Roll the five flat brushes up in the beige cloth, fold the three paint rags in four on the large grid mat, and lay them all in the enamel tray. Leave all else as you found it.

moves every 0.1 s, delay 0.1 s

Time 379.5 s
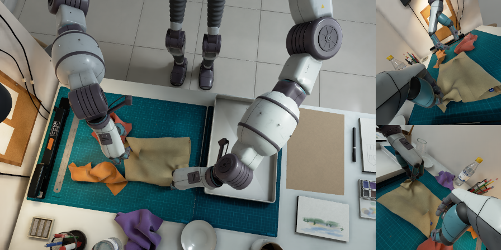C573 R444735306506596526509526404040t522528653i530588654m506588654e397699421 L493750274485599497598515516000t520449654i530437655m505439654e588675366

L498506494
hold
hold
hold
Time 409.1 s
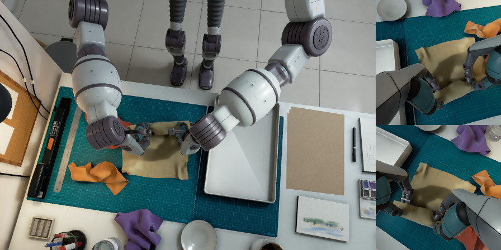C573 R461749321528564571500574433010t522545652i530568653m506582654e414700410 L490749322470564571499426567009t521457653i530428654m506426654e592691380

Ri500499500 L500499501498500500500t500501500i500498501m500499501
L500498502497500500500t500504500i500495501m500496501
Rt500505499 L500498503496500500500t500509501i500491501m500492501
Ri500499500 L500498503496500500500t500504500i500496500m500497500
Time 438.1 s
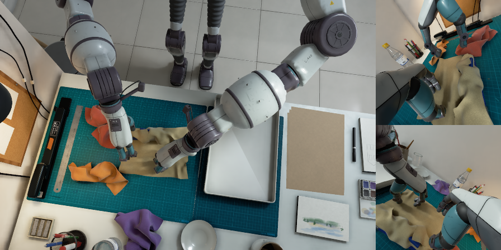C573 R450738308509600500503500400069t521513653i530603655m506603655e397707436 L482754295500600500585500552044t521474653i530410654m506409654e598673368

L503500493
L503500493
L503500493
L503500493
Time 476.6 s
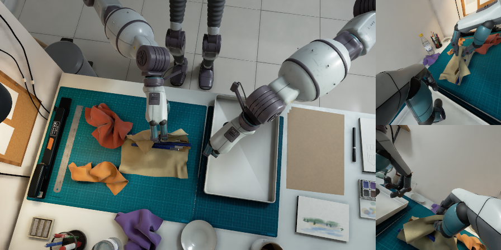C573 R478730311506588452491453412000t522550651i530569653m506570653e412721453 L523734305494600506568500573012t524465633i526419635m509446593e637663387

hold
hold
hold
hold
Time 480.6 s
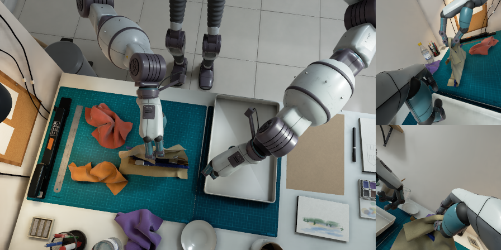C573 R476713294506588452491453412000t522550651i530569653m506570653e413715434 L523731285488599503583508556012t524465633i526419635m509446593e628663379

R500500500
hold
hold
hold
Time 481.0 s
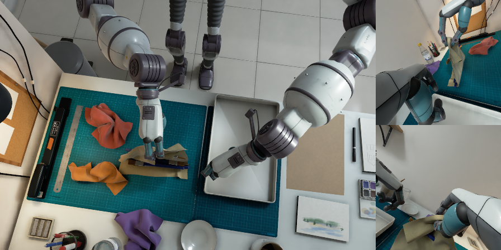C573 R476712294506588452491453412000t522550651i530569653m506570653e413715433 L523731284488599502583509555012t524465633i526419635m509446593e627663379

hold
hold
hold
hold
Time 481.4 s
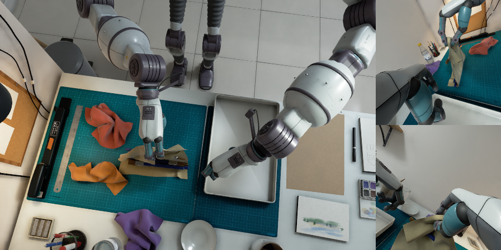C573 R476712294506588452491453412000t522550651i530569653m506570653e413715433 L523731284488599502583509555012t524465633i526419635m509446593e627663379

hold
hold
hold
hold
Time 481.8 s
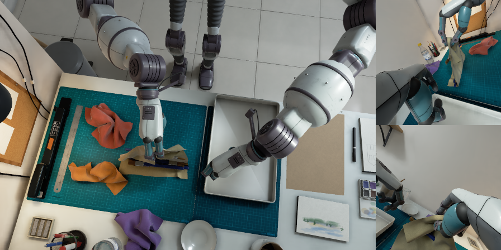C573 R476712294506588452491453412000t522550651i530569653m506570653e413715433 L523731284488599502583509555012t524465633i526419635m509446593e627663379

L494497500504494503500
L489494499508488506500t500499500
L486492500510485508500i500501500
L487492500510485508500i500501500
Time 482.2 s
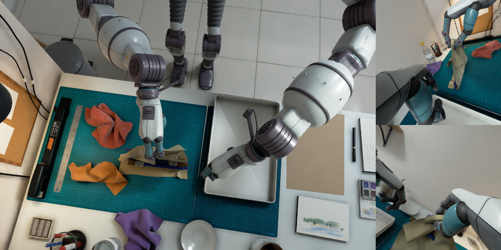C573 R476712294506588452491453412000t522550651i530569653m506570653e413715433 L520730285484598507578509562012t524465633i526419635m509446593e627663378

L486492500509485508500t500498499i500502499m500500499
L486492500509485507500t500499500i500501500m500500501
L486493501509485507500i500501500m499500500e498500499
L486494501509485508500t500498499i500503499m500500498
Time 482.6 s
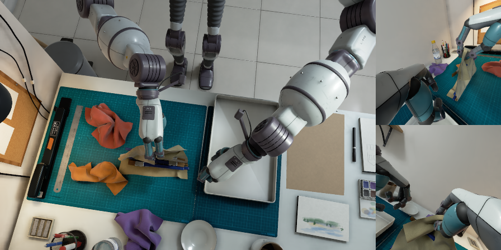C573 R476712294506588452491453412000t522550651i530569653m506570653e413715433 L514727285471594515562507578010t524463633i526420635m509446592e626665378

L486496501508485509500t500500501i500500501m499500500
L486500503507485510500t500500501i500499500m500500501
L485502504505485511500t500501501
L485501504505485511500
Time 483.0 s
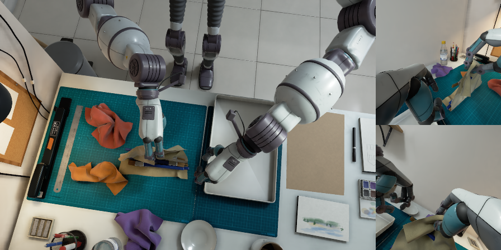C573 R476712294506588452491453412000t522550651i530569653m506570653e413715433 L508725286456588519543502590009t524463634i526421635m508446592e625667379

L485501504505485511500
L485501504505486511500t500499499
L486502503503491507500i500501500e496511505
L488502502t500499500
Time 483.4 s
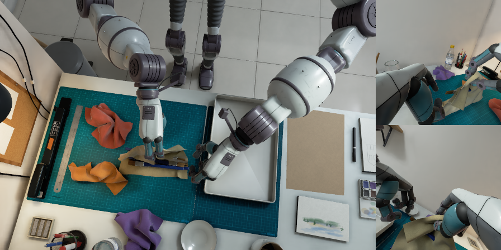C573 R476712294506588452491453412000t522550651i530569653m506570653e413715433 L501725287439578514523500597010t524463634i526420635m508446593e625674384

L489500501t500498500m500500499
L489503503t500500501m501500500
L490502503t500500499i500501500m500500499
L490501502t500498499i500503499m500500497
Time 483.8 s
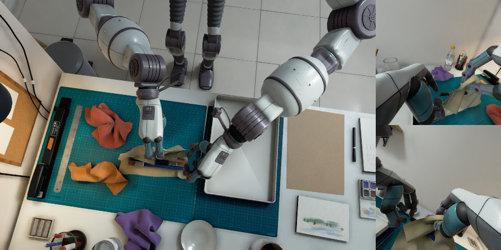C573 R476712294506588452491453412000t522550651i530569653m506570653e413715433 L496725288437577513520500598008t524462633i526421635m509446592e622675383

L490501502t500501500i500500501m499500500
L490501502t500498500i500502500
L494501502t500500501i500500501m500500502
hold
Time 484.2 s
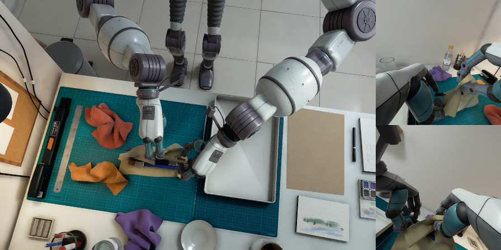C573 R476712294506588452491453412000t522550651i530569653m506570653e413715433 L492726289437577513520500598007t524461633i526422635m508446591e620677383

hold
L500500500
hold
hold
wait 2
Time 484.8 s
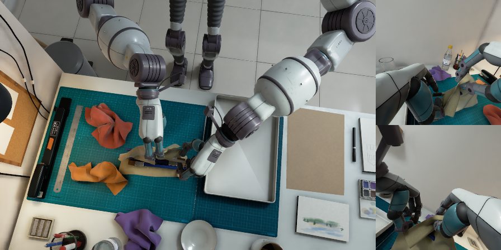C573 R476712294506588452491453412000t522550651i530569653m506570653e413715433 L491726289437577513520500598006t524461634i526422636m508446593e619677383

Lt500498500i500503500
L500499499t500495500i501505500
Li501505500
Lt500496500i501505500
Lt500497500i500505500
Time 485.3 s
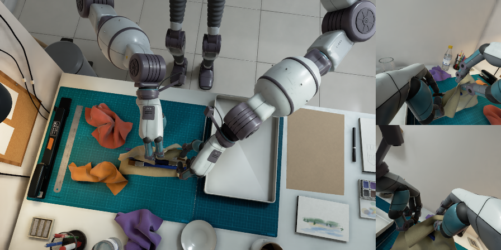C573 R476712294506588452491453412000t522550651i530569653m506570653e413715433 L491726289437577513520500598001t524457634i527427636m508446593e619677382

Lt500497500i500505500
Lt500496500i501505500
Lt500496499i501505499
Lt500499499i500502499
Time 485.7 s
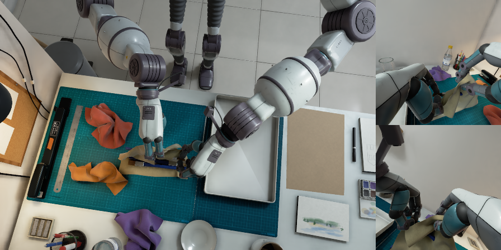C573 R476712294506588452491453412000t522550651i530569653m506570653e413715433 L491726289437577513520500598000t524454634i527432636m508446593e619677382

Lt500496497i500505497m500500498
Lt501493496i501507496m500501496
L503500500i502508496
L506499499t501493497m500500496
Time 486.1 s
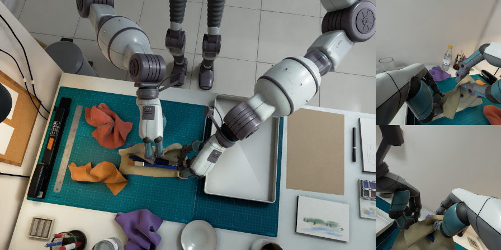C573 R476712294506588452491453412000t522550651i530569653m506569653e413715433 L491726289437577513520500598000t524453633i528434635m509446591e619677382

L508499499m500500496
L507499499m500500496
L507499499m500500496
L507499498
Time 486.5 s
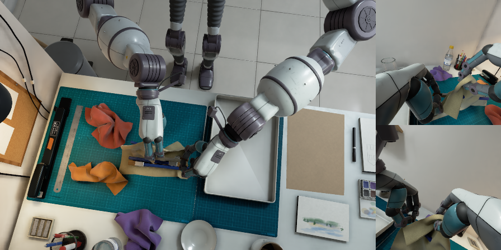C573 R476712294506588452491453412000t522550651i530569653m506569653e413715433 L494725288437577513520500598000t524453633i529434635m509446586e621677383

L507499498m500500496
L507500498
L507499499m500499497
L507499499
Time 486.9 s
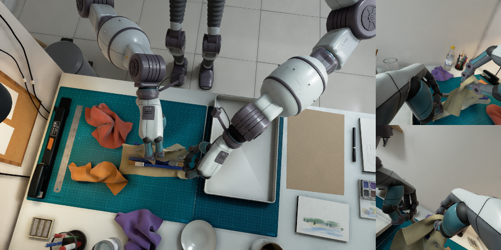C573 R476712294506588452491453412000t522550651i530569653m506569653e413715433 L497725288437577513520500598000t524453633i529434635m509446581e622676384

L507499499
L507499499m500499499
L507499498
L507499498
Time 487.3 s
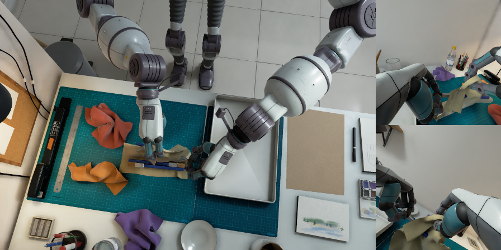C573 R476712294506588452491453412000t522550651i530569653m506569653e413715433 L499725287437577513520500598000t524453633i529434635m509445580e624675384

L507499498
L508499499e506494500
L508499499
L508499499
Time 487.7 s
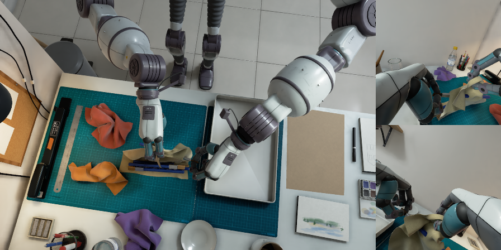C573 R476712294506588452491453412000t522550651i530569653m506569653e413715433 L502725286437577513520500598000t524453633i529434635m509444579e626673385

Rm500499500 L506500499
L506500499
L504500499
hold
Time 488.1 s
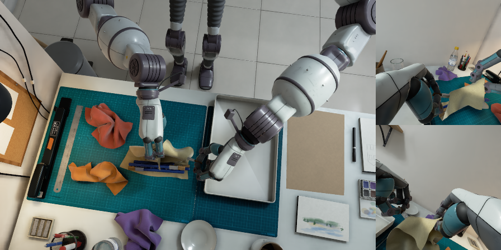C573 R476712294506588452491453412000t522551651i530569653m506568653e413715433 L505724286437577513520500598000t524453633i529434635m509444579e628672385

hold
hold
hold
hold
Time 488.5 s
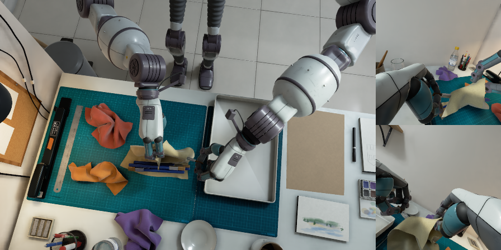C573 R476712294506588452491453412000t522551651i530569653m506567653e413715433 L506724286437577513520500598000t524453633i529434635m509444579e628672385

hold
hold
hold
hold
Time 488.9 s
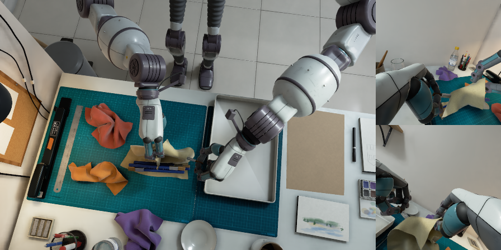C573 R476712294506588452491453412000t522551651i530569653m506567653e413715433 L506724286437577513520500598000t524453633i529434635m509444579e628672385

hold
hold
hold
hold
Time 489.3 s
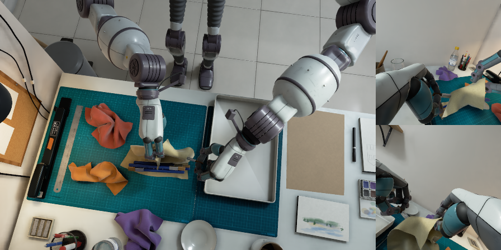C573 R476712294506588452491453412000t522551651i530569653m506567653e413715433 L506724286437577513520500598000t524453633i529434635m509444579e628672385

hold
hold
hold
hold
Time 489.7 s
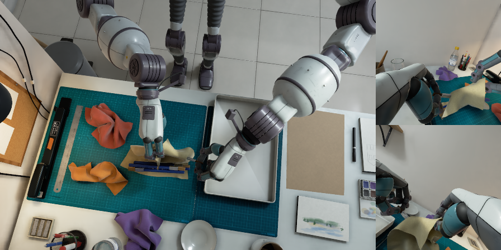C573 R476712294506588452491453412000t522551651i530569653m506567653e413715433 L506724286437577513520500598000t524453633i529434635m509444579e628672385

hold
hold
hold
hold
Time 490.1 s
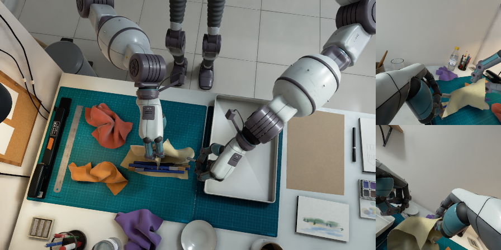C573 R476712294506588452491453412000t522551651i530569653m506567653e413715433 L506724286437577513520500598000t524453633i529434635m509444579e628672385

hold
hold
hold
hold
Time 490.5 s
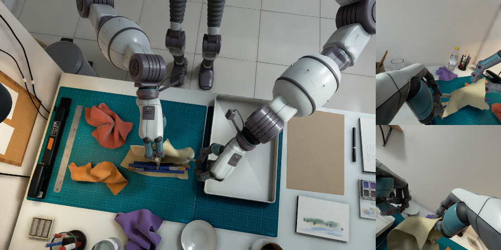C573 R476712294506588452491453412000t522551651i530569653m506567653e413715433 L506724286437577513520500598000t524453633i529434635m509444579e628672385

hold
hold
hold
hold
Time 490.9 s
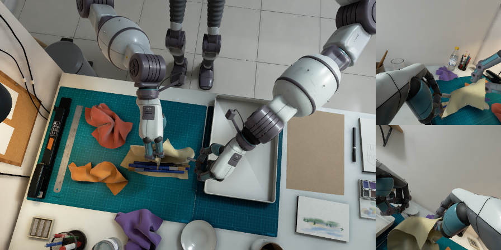C573 R476712294506588452491453412000t522551651i530569653m506567653e413715433 L506724286437577513520500598000t524453633i529434635m509444579e628672385

hold
hold
hold
hold
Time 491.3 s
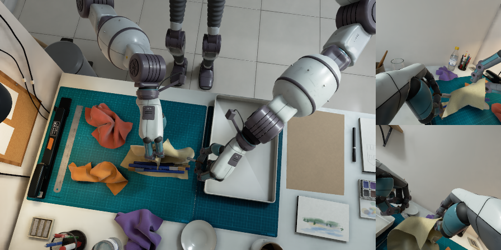C573 R476712294506588452491453412000t522551651i530569653m506567653e413715433 L506724286437577513520500598000t524453633i529434635m509444579e628672385

hold
hold
hold
hold
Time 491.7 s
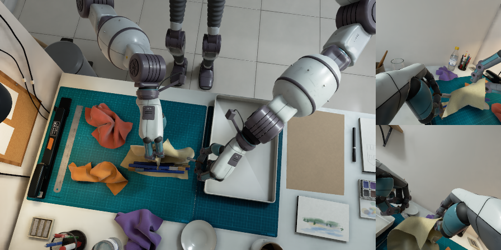C573 R476712294506588452491453412000t522551651i530569653m506567653e413715433 L506724286437577513520500598000t524453633i529434635m509444579e628672385

hold
hold
hold
hold
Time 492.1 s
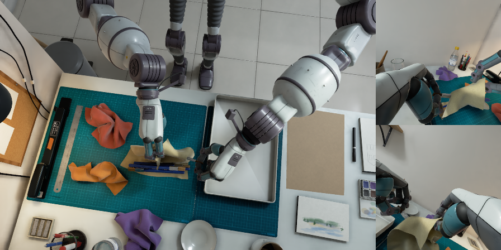C573 R476712294506588452491453412000t522551651i530569653m506567653e413715433 L506724286437577513520500598000t524453633i529434635m509444579e628672385

hold
hold
hold
hold
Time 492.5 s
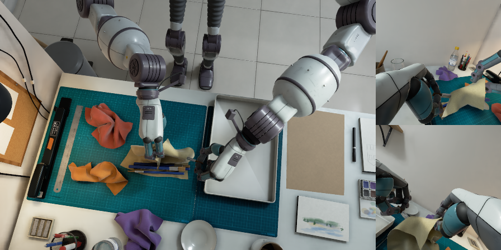C573 R476712294506588452491453412000t522551651i530569653m506567653e413715433 L506724286437577513520500598000t524453633i529434635m509444579e628672385

hold
hold
hold
hold
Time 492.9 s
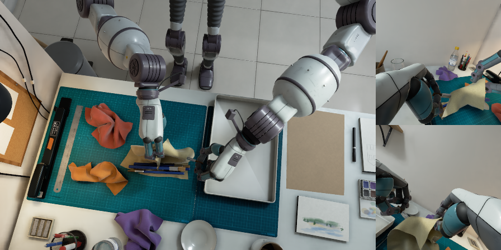C573 R476712294506588452491453412000t522551651i530569653m506567653e413715433 L506724286437577513520500598000t524453633i529434635m509444579e628672385

hold
hold
hold
hold
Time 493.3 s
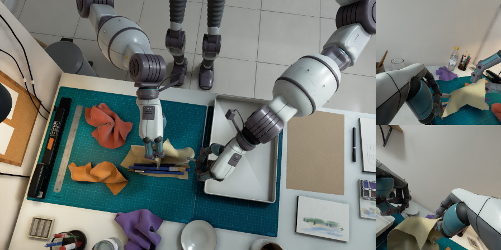C573 R476712294506588452491453412000t522551651i530569653m506567653e413715433 L506724286437577513520500598000t524453633i529434635m509444579e628672385

hold
hold
hold
hold
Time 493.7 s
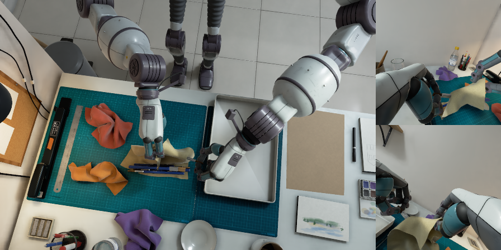C573 R476712294506588452491453412000t522551651i530569653m506567653e413715433 L506724286437577513520500598000t524453633i529434635m509444579e628672385

hold
R500504505e497500503 L501504505
R501509509 L502509509
R502512512 L502512512
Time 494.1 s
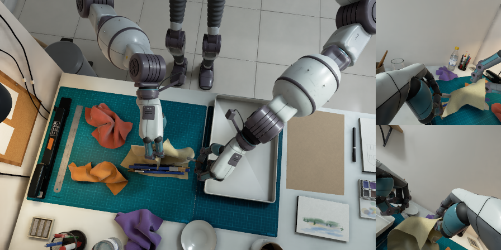C573 R476713294506588452491453412000t522551651i530569653m506567653e413715434 L506725286437577513520500598000t524453633i529434635m509444579e628672385

R502511512 L502510511
R501511511 L502511511
R501511511 L502512511
R501512511 L501512512
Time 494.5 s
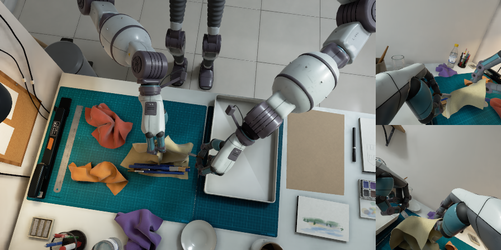C573 R477717298506588452491453412000t522551651i530569653m506567653e413717439 L507729290437577513520500598000t524453633i529434635m509444579e630674389

R502512511 L502511512
R502511511 L502510511
R502511512 L502512511
R501511511 L502512511
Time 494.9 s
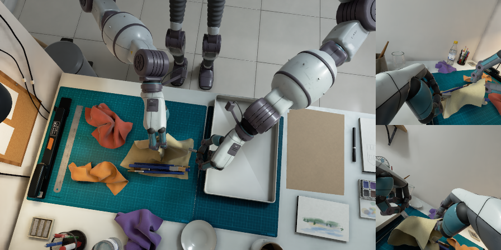C573 R478722303506588452491453412000t522551651i530569653m506567653e413719444 L507734296437577513520500598000t524453633i529434635m509444579e632676392

R501512511e497502511 L502511511
R502511511 L502511511
R502511511 L502511511
R502512511 L502511511
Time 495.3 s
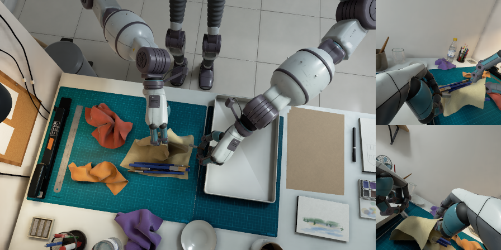C573 R478727308506588452491453412000t522551651i530569653m506567653e412720449 L508739300437577513520500598000t524453633i529434635m509444579e633679395

R501510510 L502511511
R500507507 L504507506
L506502501
L507499499
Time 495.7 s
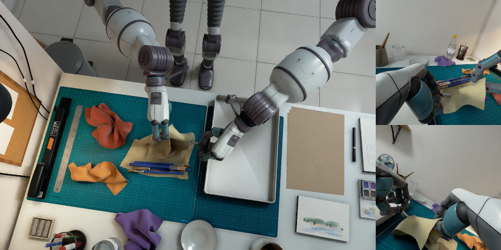C573 R479731312506588452491453412000t522551651i530569653m506567653e413722454 L509743304437577513520500598000t524453633i529434635m509444579e634680398

L507499499e505493498
L508499499
R499499500 L508499498
L509500498
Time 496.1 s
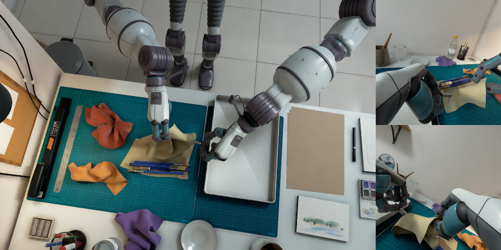C573 R479731312506588452491453412000t522551651i530569653m506567653e413722454 L511743304437577513520500598000t524453633i529434636m509444579e636678398

R498499500 L508499498
L507499499
L506499499
R500500501 L507499499
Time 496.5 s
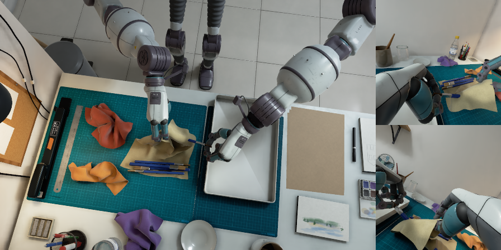C573 R478731312506588452491453412000t522551651i530569653m506567653e412722454 L515742303437577513520500598000t524453633i529434636m509444579e638676398

L508499498
L508499498
R499500500 L507499499
L506499499
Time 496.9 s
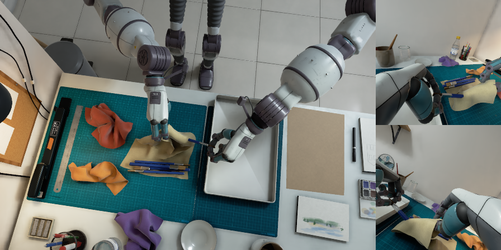C573 R478731312506588452491453412000t522551651i530569653m506567653e412722454 L517742303437577513520500598000t524453633i529434636m509444579e639675398

L506499499
L507499498
R499500500 L508499498
L508499498
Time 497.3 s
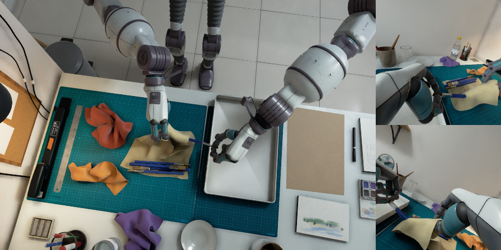C573 R478731312506588452491453412000t522551651i530569653m506567653e412722454 L520742302437577513520500598000t524453633i529434636m509444579e641673399

L507499499
hold
L501500500
hold
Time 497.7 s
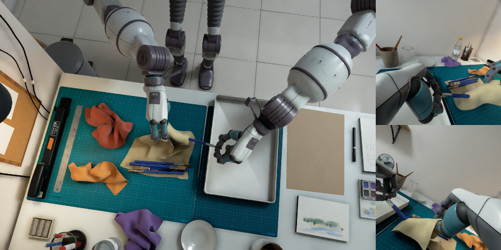C573 R478731312506588452491453412000t522551651i530569653m506567653e412722454 L523741301437577513520500598000t524453633i529434636m509444579e642672399

hold
hold
hold
hold
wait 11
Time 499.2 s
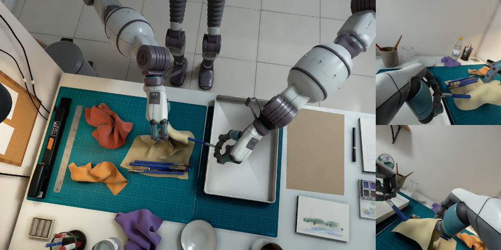C573 R478731312506588452491453412000t522551651i530569653m506567653e412722454 L523741301437577513520500598000t524453633i529434635m509444579e642672399

hold
hold
hold
hold
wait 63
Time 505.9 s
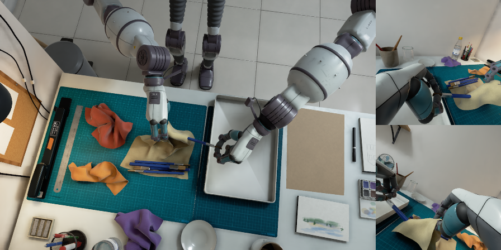C573 R478731312506588452491453412000t522551651i530569653m506567653e412722454 L523741301437577513520500598000t524453633i529434635m509444579e642672399

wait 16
L503500499
L507499499
L509499498
L509499499
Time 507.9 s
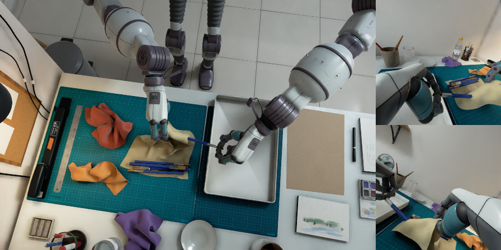C573 R478731312506588452491453412000t522551651i530569653m506567653e412722454 L525741301437577513520500598000t524453633i529434636m509444579e642672399

L509499498
L509498498
L508498498
L508499499
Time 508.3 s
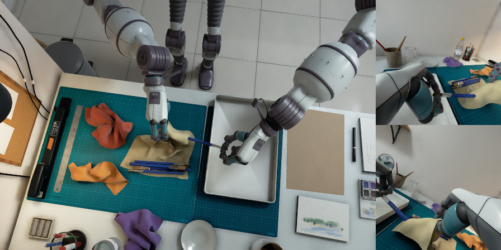C573 R478731312506588452491453412000t522551651i530569653m506567653e412722454 L528741300437577513520500598000t524453633i529434636m509444579e644670400

L508499499
L508499498
Rt501505499 L508499498e503493499
L509499498
